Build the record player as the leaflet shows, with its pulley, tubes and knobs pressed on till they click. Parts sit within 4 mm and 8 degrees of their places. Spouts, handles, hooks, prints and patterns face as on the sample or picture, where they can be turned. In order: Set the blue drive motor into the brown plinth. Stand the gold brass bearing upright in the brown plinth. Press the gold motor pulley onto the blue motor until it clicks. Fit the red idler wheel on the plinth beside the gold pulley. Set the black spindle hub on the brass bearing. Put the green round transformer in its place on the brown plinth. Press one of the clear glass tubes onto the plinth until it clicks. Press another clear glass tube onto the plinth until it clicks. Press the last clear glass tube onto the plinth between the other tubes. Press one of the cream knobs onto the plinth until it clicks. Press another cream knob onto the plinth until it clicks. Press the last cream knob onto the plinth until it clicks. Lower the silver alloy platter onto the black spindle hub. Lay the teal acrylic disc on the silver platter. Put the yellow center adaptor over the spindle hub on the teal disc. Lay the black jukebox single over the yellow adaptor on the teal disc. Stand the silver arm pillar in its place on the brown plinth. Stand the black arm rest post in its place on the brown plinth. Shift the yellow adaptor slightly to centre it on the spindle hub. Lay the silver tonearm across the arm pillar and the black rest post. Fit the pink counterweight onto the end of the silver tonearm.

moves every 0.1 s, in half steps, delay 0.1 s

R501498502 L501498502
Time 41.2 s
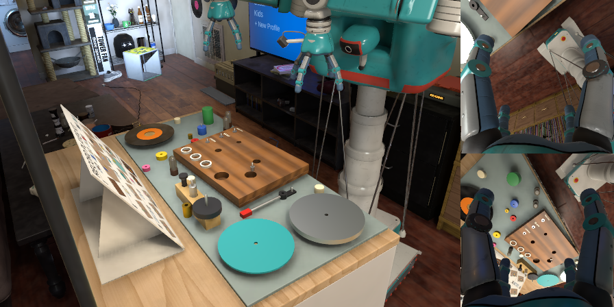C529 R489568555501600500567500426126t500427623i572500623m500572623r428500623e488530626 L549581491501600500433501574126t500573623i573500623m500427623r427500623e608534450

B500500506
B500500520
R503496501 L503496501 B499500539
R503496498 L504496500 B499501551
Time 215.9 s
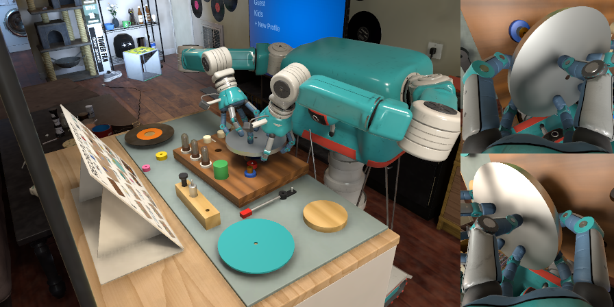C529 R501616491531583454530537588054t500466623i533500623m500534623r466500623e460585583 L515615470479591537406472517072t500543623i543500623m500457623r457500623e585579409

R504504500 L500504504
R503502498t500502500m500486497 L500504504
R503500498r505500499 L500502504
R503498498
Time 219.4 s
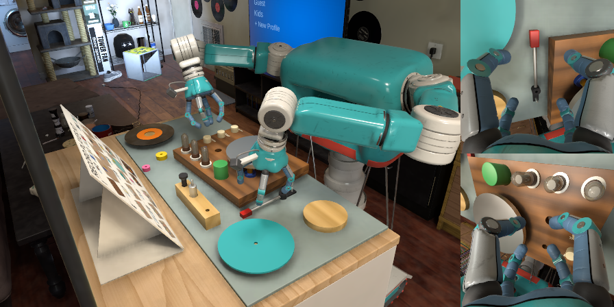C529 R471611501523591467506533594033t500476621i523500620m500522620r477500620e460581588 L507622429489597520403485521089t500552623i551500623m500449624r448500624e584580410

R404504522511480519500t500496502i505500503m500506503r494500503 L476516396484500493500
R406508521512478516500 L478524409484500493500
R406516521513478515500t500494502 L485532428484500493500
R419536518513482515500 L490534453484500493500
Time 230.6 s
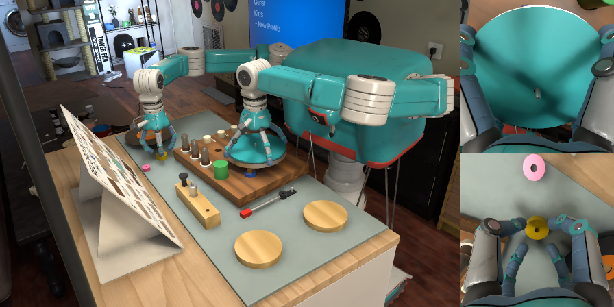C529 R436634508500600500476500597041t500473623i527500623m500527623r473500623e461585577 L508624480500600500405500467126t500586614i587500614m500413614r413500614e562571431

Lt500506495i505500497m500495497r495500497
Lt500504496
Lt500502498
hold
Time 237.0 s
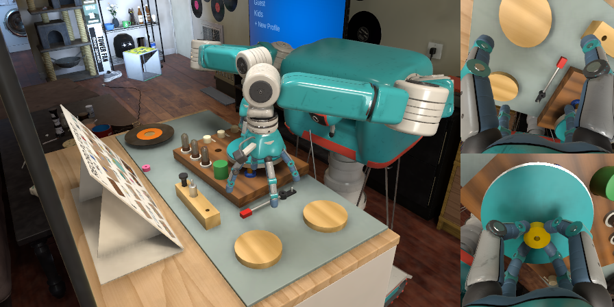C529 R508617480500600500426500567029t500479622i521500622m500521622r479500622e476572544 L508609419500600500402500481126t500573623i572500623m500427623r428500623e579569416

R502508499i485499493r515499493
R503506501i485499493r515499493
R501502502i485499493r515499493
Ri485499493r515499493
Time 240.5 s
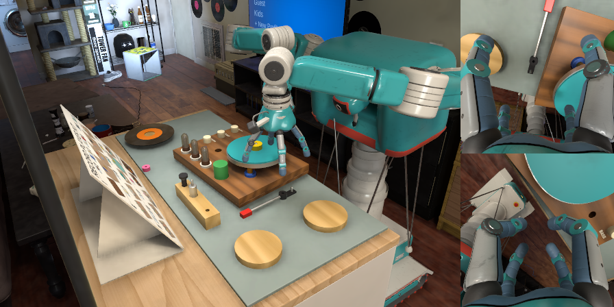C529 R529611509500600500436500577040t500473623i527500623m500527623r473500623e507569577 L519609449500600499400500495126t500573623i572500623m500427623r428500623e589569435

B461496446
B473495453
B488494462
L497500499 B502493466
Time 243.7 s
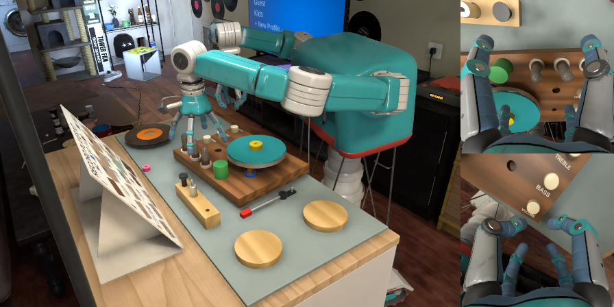C529 R492611526500600500452500587040t500473623i527500623m500527623r473500623e480569594 L472610468500600499401500514126t500573623i572500623m500427623r428500623e539570440

R498498501 L499498503 B524515520
R502496503 B516517504
R503496505 L503494505 B506518489
R503496505 L503494505
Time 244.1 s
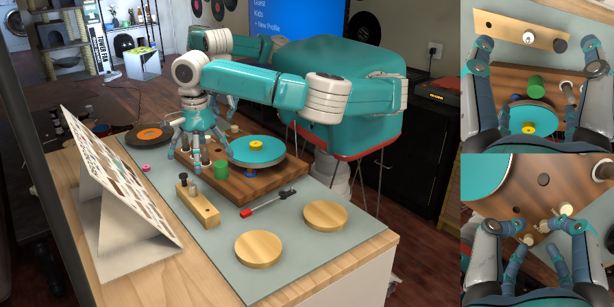C529 R486611513500600501443500582040t500473623i527500623m500527623r473500623e470569585 L471610454500600500400500503126t500573623i572500623m500427623r428500623e538570435

hold
hold
R502498496
hold
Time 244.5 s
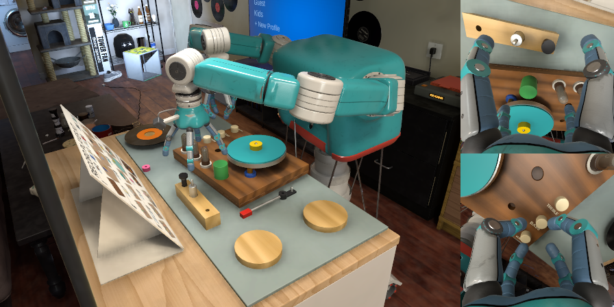C529 R485611516500600500445500584040t500473623i527500623m500527623r473500623e470569586 L469610457500600500400500506126t500573623i572500623m500427623r428500623e537569436

hold
hold
hold
R491500508497502499500t500495500i505500500m500505500r495500500 L501484502 B500500500
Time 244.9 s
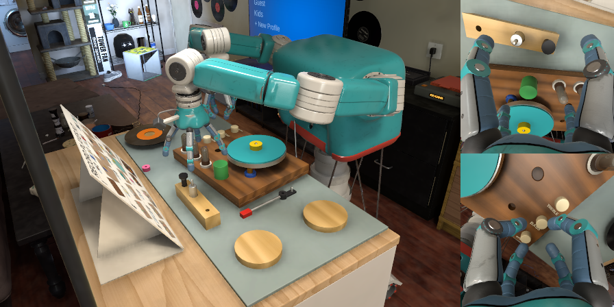C529 R485611516500600500445500584040t500473623i527500623m500527623r473500623e471569586 L469610457500600499400500506126t500573623i572500623m500427623r428500623e537569436

R475504517495506496500t500487500i513500500m500513500r487500500 L499470507
R450510529494512494500 L486464528
R435512539494516494500r492500500 L479462556501500502500
R423514546494518494500 L468476573506500506500
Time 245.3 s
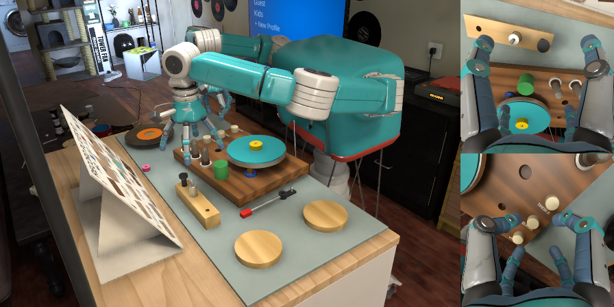C529 R477613520503600497451504587063t500461623i538500623m500538623r462500623e467572595 L466604461500600500400500507126t500573623i572500623m500427623r428500623e533566442

R415518548494520494500 L459496583513500511500
R414518547497522495500 L458506588517498513500
R415516548497520495500 L459510590515498514500
R414516551497520495500 L459512590516500516500
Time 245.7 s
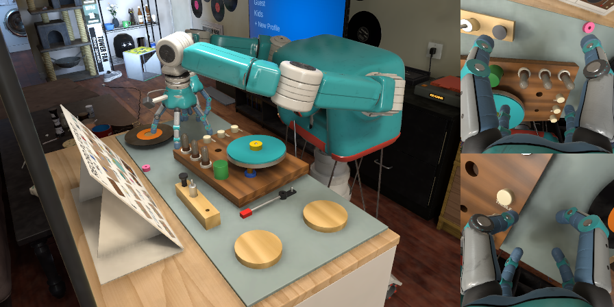C529 R461617529507600493463509593066t500460623i540500623m500540623r461500623e465576604 L459603477493599508400493506126t500573623i572500623m500427623r428500623e528567448

R414518551496522493500 L456512589518500515500
R415518548496522493500 L458512588517500513500
R414518551496520493500 L457510591515500514500
R414516551496520493500 L459510590516500516500
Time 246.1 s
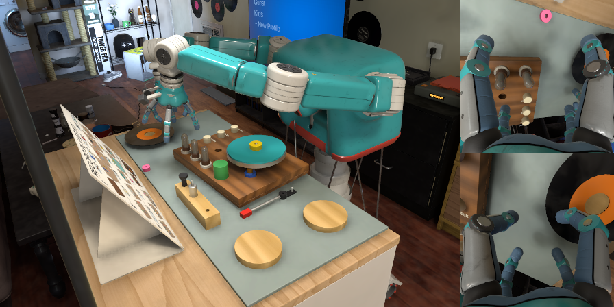C529 R441621539511599489479513597066t500460623i540500623m500540623r461500623e464580612 L449606497483597519402482504126t500573623i572500623m500427623r428500623e523571458

R415518548496520493500 L459512590516500516500
R416518547497520495500 L458514588515500514500
R418518546499520494500 L458516588517500513500
R430518539498516492500 L460522584518500515500
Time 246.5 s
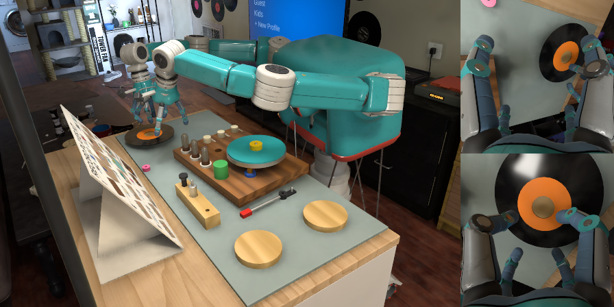C529 R422626550514598485495516599066t500460623i540500623m500540623r461500623e463583612 L439610517472591530404471501126t500573623i572500623m500427623r428500623e518575471

R445518529496512493500 L464534575516498516500
R465516520495508496500 L475546553516498516500
R484512512495504496500 L487550530515500514500
R495506503 L496540509515500514500
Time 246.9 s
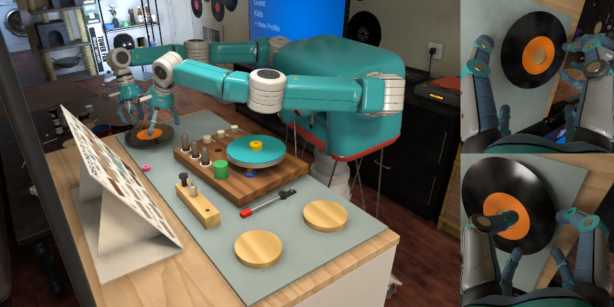C529 R410630557518596480505519598066t500460623i540500623m500540623r461500623e463585603 L431617533462583541408460496126t500573623i572500623m500427623r428500623e516582480

R500500500 L501524502515500514500
L502510499509500508500
L503500501504500502500
hold
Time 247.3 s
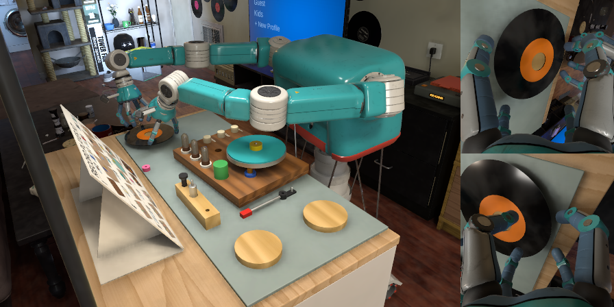C529 R409631557519596479506520598066t500460623i540500623m500540623r461500623e464586601 L430624535455575549412453492126t500573623i572500623m500427623r428500623e516589472

hold
R502502499 L500506500
R502510499 L498514501
R505516497 L498520504
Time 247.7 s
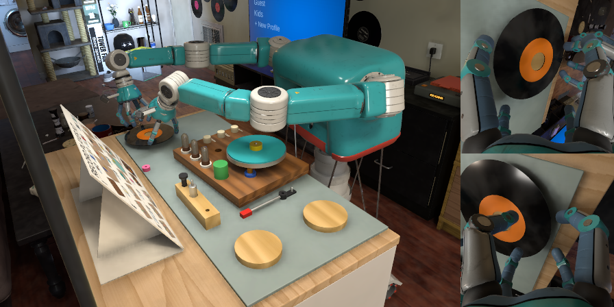C529 R409631557519596479506520598066t500460623i540500623m500540623r461500623e464586601 L430624535455575549412453492126t500573623i572500623m500427623r428500623e516589472

R507520496 L498520505
R505516497500502500500 L498516505
R506510494 L497510506
R511504491 L493502511
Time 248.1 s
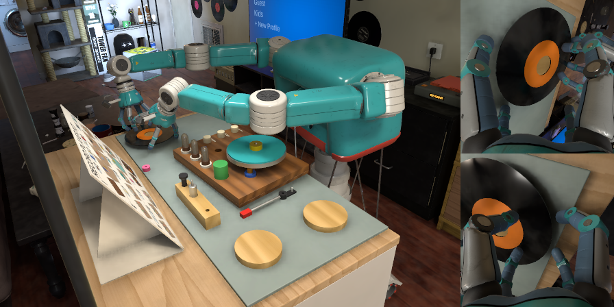C529 R410636556519596479506520598066t500460623i540500623m500540623r461500623e463588603 L429629536455575549412453492126t500573623i572500623m500427623r428500623e516592473

R515498489 L490498515
R513496490 L491496512
R508494491 L495494507
L498494505m500501500
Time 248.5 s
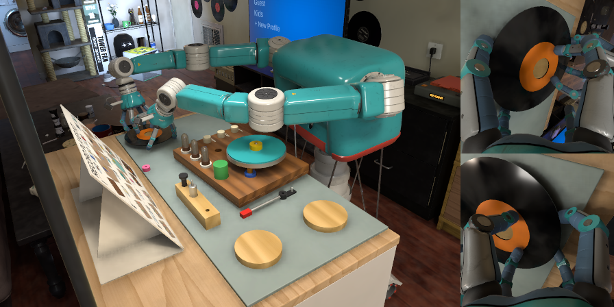C529 R412637554519596479507520598067t500460623i540500623m500540623r461500623e463589605 L427630538456575549412453492126t500573623i573500623m500427623r428500623e515592479

Ri499500500
Rm500498500
Li498500501
R503496498 L501496502i498500502m500503501
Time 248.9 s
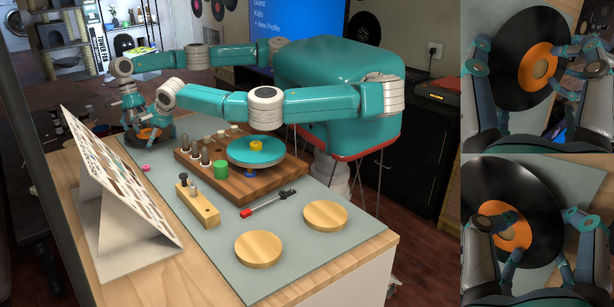C529 R412636554519596479507520598068t500460623i541500623m500541623r461500623e463589604 L427630538455575549412453492126t500573623i574500622m500426623r428500623e515592480

R503486498i498500500m500497500 L501486502i497500502
R503472501 L501470502i496500502
R504448500 L503446501i495500502m500504501
R507426496i497500500m500496500 L506426499i495500502
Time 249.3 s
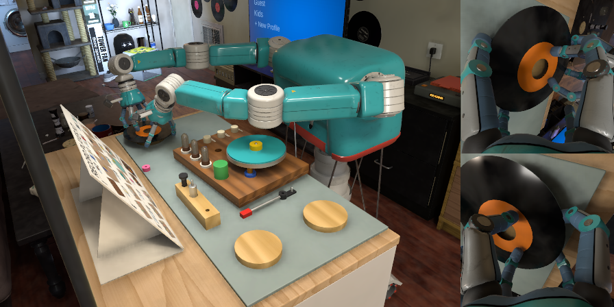C529 R412631554519596479507520598068t500460623i541500623m500541623r461500623e463586604 L427624538455575549412453492126t500573623i575500623m500426622r428500623e515589480

R518416487r499500500 L517416490i495500502
R531418478 L530416481m500504502
R549432465i497500500m500496500 L548430466i495500502
R566450454 L563450457i495500502
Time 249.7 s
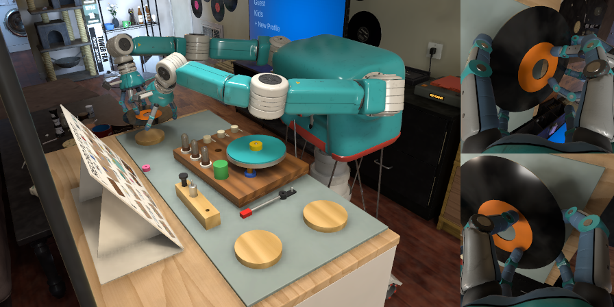C529 R417616550519596479507520598067t500460623i540500623m500541623r460500623e464580603 L431609535455575549412453492126t500573623i574500623m500426622r428500623e516582475

R573470447 L573470450
R576482443m500495500 L575484446i494500502m500505502
R579490444i497500500 L577490445
R579492444i496500500 L578492447m500505502
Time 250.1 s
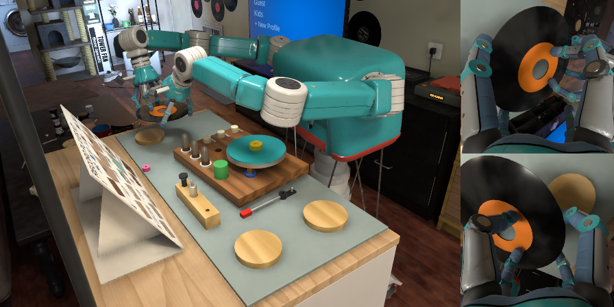C529 R432611539519596479507520598067t500460623i540500623m500540624r460500623e464577607 L446604524455575549412453491126t500573623i573500623m500426623r428500623e523578454

R579492444r500500501 L578490447m500506502
R578492442 L575492446
R578492442m500495499 L575492446
R579492444 L578490447m500506503
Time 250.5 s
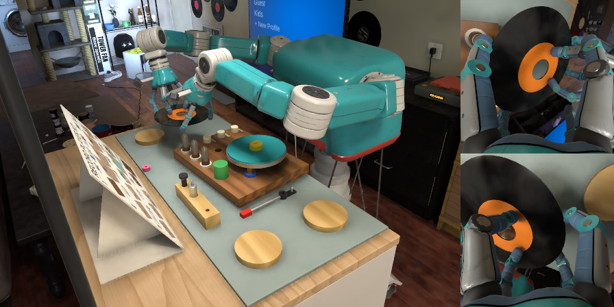C529 R450610525519596479507520598067t500460623i540500623m500540624r460500623e465576603 L465603510455575549412453491126t500573623i573500623m500426622r428500623e537577432

R579492444 L578490447500502500500
R576492443i497500499 L577492445
R576494443 L575492446
R578494442t500500501m500495499r499500500 L575490446
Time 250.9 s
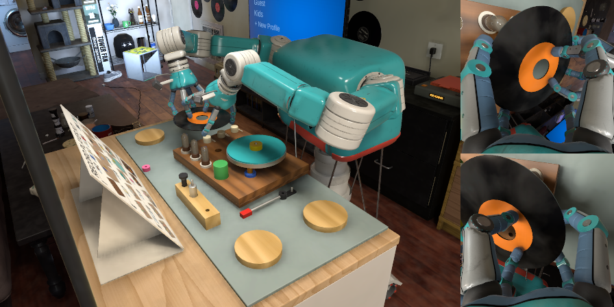C529 R467609513519596479507520598067t500460623i539500623m500540623r460500624e467575595 L481602498455575549412453492126t500573623i573500623m500426623r428500623e553577420

R579492444 L577490445m500507502
R579492444t500501501 L577492445i494500502
R578494442t500501500 L576492448
R578496442 L576492448
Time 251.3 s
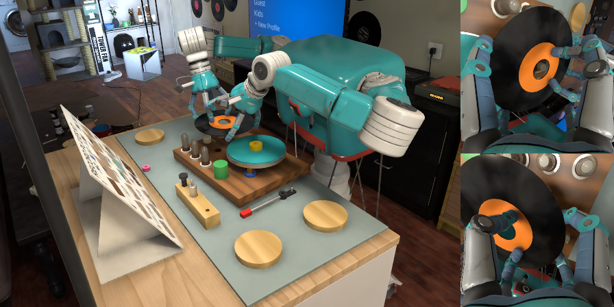C529 R483607501519596479507520598066t500460624i540500623m500539623r460500623e471573584 L497601486456575549412453492126t500573623i573500623m500427623r428500623e572577411

R576502443 L573498447
R570510449 L569508452
R554526461 L553522463
R535534473 L536532478
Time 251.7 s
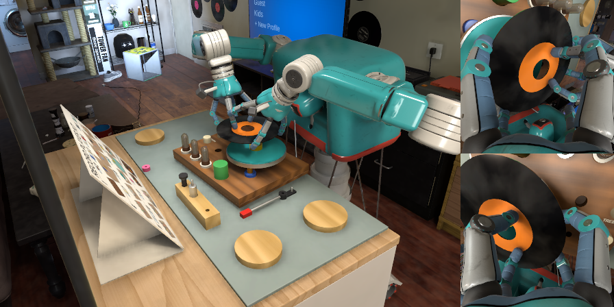C529 R497609492519596479507520598066t500460623i540500623m500540623r460500623e475572575 L511603476456575549412453492126t500573623i573500623m500427623r428500623e590575409

R517532486i497500500 L517528490i495500502
R506522494 L505518497
Rr501500500 L501508502
R502504499
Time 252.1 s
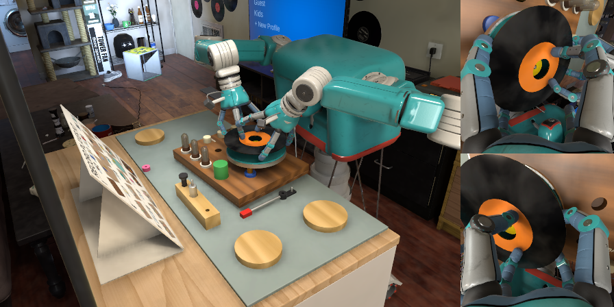C529 R500615490519596479507520598066t500460623i540500623m500540623r460500623e476575572 L514609474456575549412453492126t500573623i573500623m500427623r428500623e598575409

hold
hold
R499504498498500497500t500501500 L499498503498500497500
R502510499496500493500t500501499m500496500 L498500501496500493500
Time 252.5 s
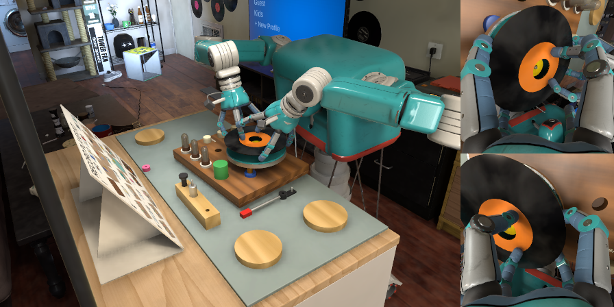C529 R500616490520595478507521598066t500460623i540500623m500540623r460500623e476576572 L514609474457576549411454493126t500573623i573500623m500427623r428500623e597576409

R500514500 L498504501i494500503m500506503
R499514498 L499510503
R502510499t500501500 L502510503
R502508499t500501500 L501506502
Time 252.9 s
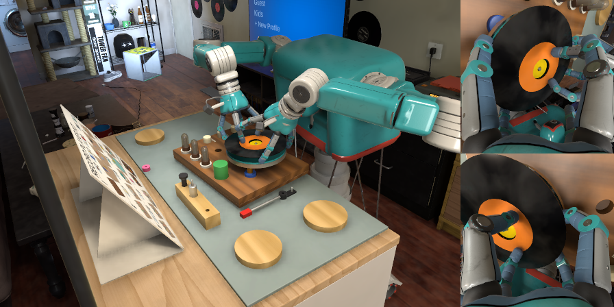C529 R500619490523595477508522597066t500461623i540500623m500540623r460500623e475578573 L514611474459577548410456493126t500573623i573500623m500427624r428500623e596576408

R501506497 L501502502i494500502
R501504497 L501502502m500506502e501494502
Rm500496499
R503502498i495500499r501500499
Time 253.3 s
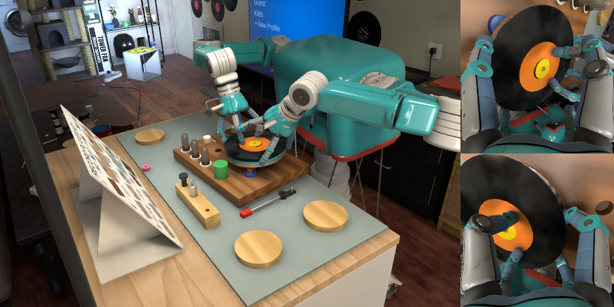C529 R500619490522595477508522597066t500461623i540500623m500540623r460500623e475579573 L514612474459577548410456493126t500573623i572500624m500428624r428500623e596576408

Lm500505501
Rt500500501i495500500
Rr501500500 Li495500501
R498502501m500496500 L503498498
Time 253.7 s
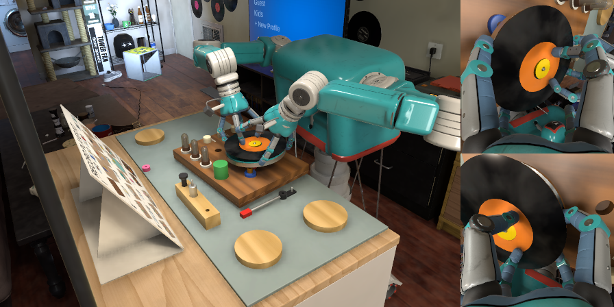C529 R500619490522595477508522597065t500461623i541500623m500540623r460500622e475579573 L514612474459577548410456493126t500573623i572500623m500428623r428500623e596576408

R495502503t500495500i499500500m500501500r496500501 L506498494m500504501
R494504506t500489500i505500501m500507501r490500501 L508500493m500503501
R494504506t500488499i507500500m500509500r489500500 L508500493i498500501
R494502506t500494500i508500500m500508500r493500500 L508502493i502500500m500498500
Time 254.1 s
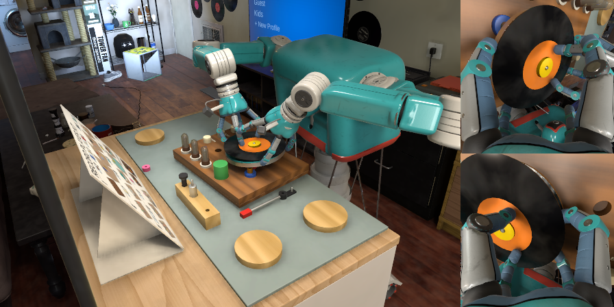C529 R499620491522595477507522597076t500453623i543500624m500543623r454500623e474579574 L515613473458577548410456493126t500573623i568500624m500431624r428500623e598575409

R492500507t500499500r498500500 L509500492i504500499m500496499
R492498507t500502500r501500500 L509498492
R495496507 L508496493i502500499
hold
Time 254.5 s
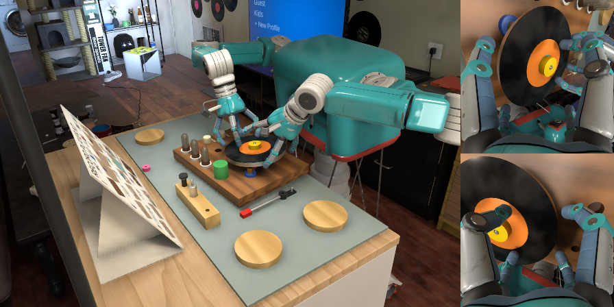C529 R497621492522595477508522597084t500451623i548500623m500548623r451500623e473580575 L516613471458577548410456493126t500573623i572500624m500428624r428500623e601575409

hold
L502498499
hold
hold
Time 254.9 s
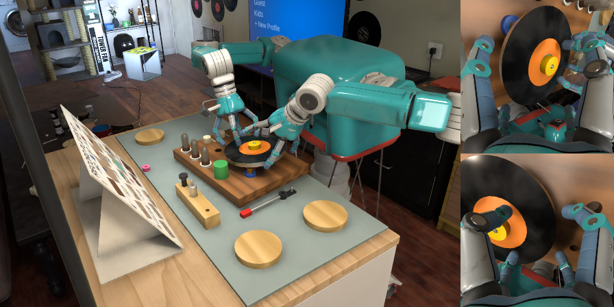C529 R497621492522595477508522597084t500451623i549500623m500549623r451500623e473580575 L517613471458577548410456493126t500573623i572500623m500428623r428500623e602574409

R504492491 L493498508
R506488483 L485498513
R509490483 L488498511
R511494491 L499498507
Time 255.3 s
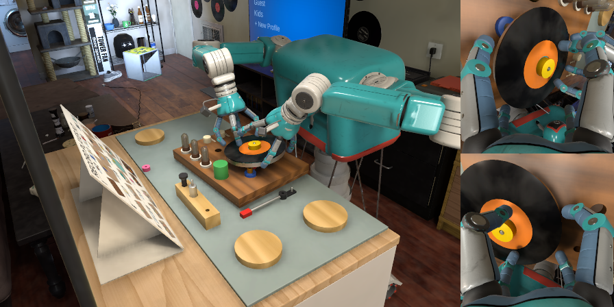C529 R498619489522595477507522597084t500451623i549500623m500549623r451500623e475579573 L514613473458577548410456493126t500573623i572500623m500428623r428500623e598576409

R510496497 L506498503
L506498499
R500498504 L508498493
R496498509 L511498491
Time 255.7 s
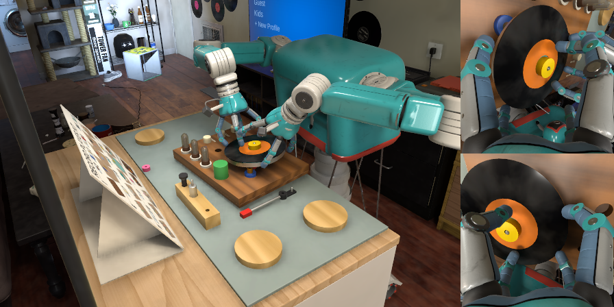C529 R499619489522595477507522597084t500451623i549500623m500549623r451500623e475579572 L515613472458577548410456493126t500573623i572500623m500428623r428500623e599575409

L509496495
R499496503
hold
hold
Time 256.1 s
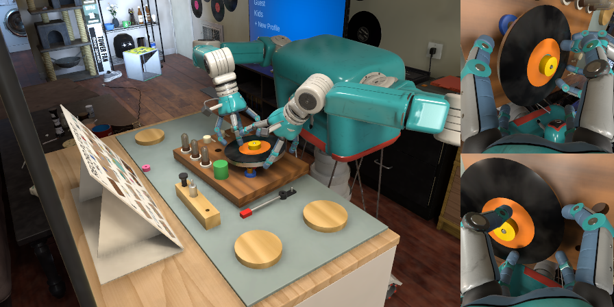C529 R498619490522595477508522597084t500451623i549500623m500549623r451500623e474579573 L516613472458577548410456493126t500573623i572500623m500428623r428500623e601575409

R498498501 L496498505
R497498499 L489498509
R502498496 L491498508
R509496495 L498498505
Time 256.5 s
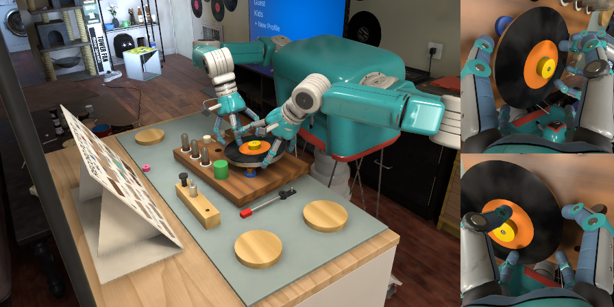C529 R498619490522595477508522597084t500451623i549500623m500549623r451500623e474579573 L514613473458577548410456493126t500573623i572500623m500428623r428500623e598575409

R510496497 L505498502
R506498499 L507498501
R500498504 L509498495
R495498507 L511496491
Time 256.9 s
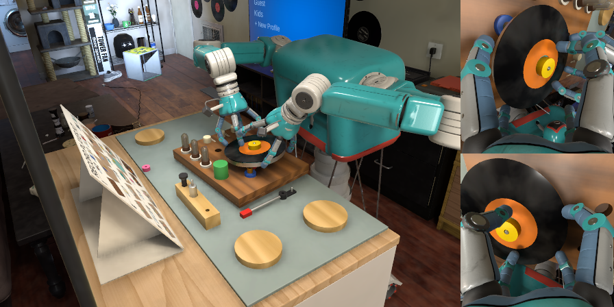C529 R499619489522595477507522597084t500451623i549500623m500549623r451500623e475579573 L515613472458577548410456493126t500573623i572500623m500428623r428500623e599575409

R495496507 L508496493
hold
hold
R503498501
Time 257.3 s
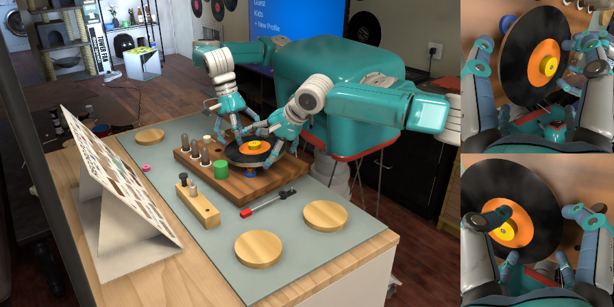C529 R498619490522595477508522597084t500451623i549500623m500549623r451500623e474579573 L516613471458577548410456493126t500573623i572500623m500428623r428500623e601575409

R501496502t500504500i496500500m500496500r504500500
R496488505502498503500t500512500i488500500m500488500r512500500 L503492501
R486478512504496507500t500512500m500488500r512500500 L500488500
R463476532505488509500t500512500i488500500m500488500r512500500 L496480498
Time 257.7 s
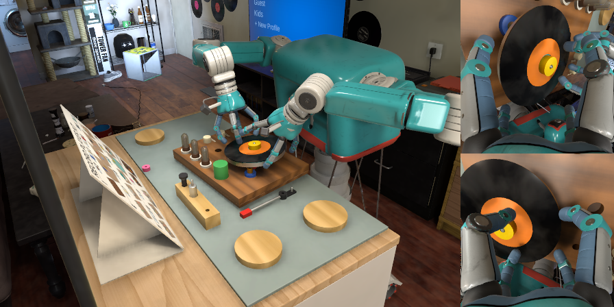C529 R497617491520596479505520598066t500461623i540500623m500540623r460500623e475577574 L516612471458577548410456493126t500573623i572500623m500428623r428500623e601575409

R438480549503478510500t500512500i488500500m500488500r512500500 L488476495499500498500t500495500i496500500m500504500r505500500
R423486559501474511500t500512500i487500500m500488500r512500500 L473478488494500494500t500487500i488500500m500511500r513500500
R421490563502472512500t500511500i488500500m500488500r512500500 L461484480491500492500t500488500i488500500m500511500r512500500
R419490564502472512500t500507498i488500497m500489497r511500497 L454492475488500491500t500490500i489500500m500510500r511500500
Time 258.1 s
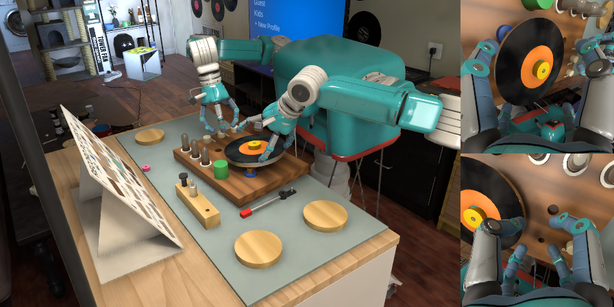C529 R481614503516597484486518597038t500475623i526500624m500527623r473500623e470576584 L510608468461580545409459495111t500562623i562500624m500438624r439500623e593576408

R421490563502472512500t500503500i496500500m500497500r503500500 L450498473487500489500t500494500i489500500m500510500r511500500
R419490564504472511500t500506498i491500497m500492497r508500497 L448502472487500489500t500495500i489500500m500510500r512500500
R419490564504472511500t500514494i481500490m500481491r519500491 L448506472488500491500t500495500i489500500m500510500r511500500
R419490564503470510500t500501500i497500499m500498500r502500500 L449506474488500491500t500494500i489500500m500510500r512500500
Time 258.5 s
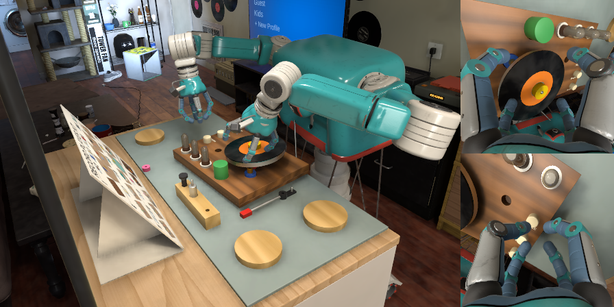C529 R465613516511599488467515593024t500482622i518500621m500519621r481500621e467575592 L501609463468586539406466498094t500555623i551500623m500448624r450500623e582578409

R421490563505470509500t500494503i508500504m500506504r493500504 L449506474487500489500t500493500i489500500m500511500r512500500
R421490563505472509500i512500506 L449506474487500489500t500492500i488500500m500511500r512500500
R423490562505472509500m500506502 L450506473487498489500t500491500i488500500m500512500r512500500
R432492555505474509500 L450504473486498492500t500492500i488500500m500512500r512500500
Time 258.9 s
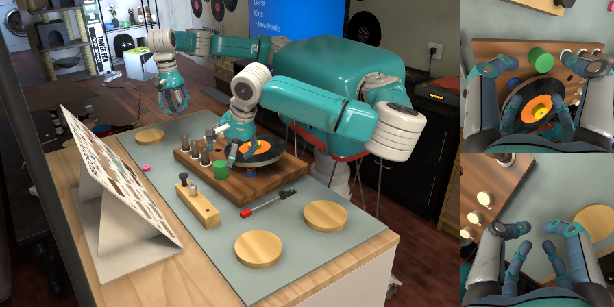C529 R445611531506600494444509583028t500479623i520500623m500520623r479500623e465574601 L488612456476593529403475501070t500545623i536500624m500462624r465500623e565579413

R447492544508480509500 L448504472486500492500t500488500i487500500m500513500r513500500
R464494530507486508500 L449508471487500489500t500488500i487500500m500514500r511500500
R479494519507492508500 L450508473487500489500t500487499i494500499m500507499r506500499
R492496509505496504500 L452510476488500491500t500487499i495500499m500507499r504500499
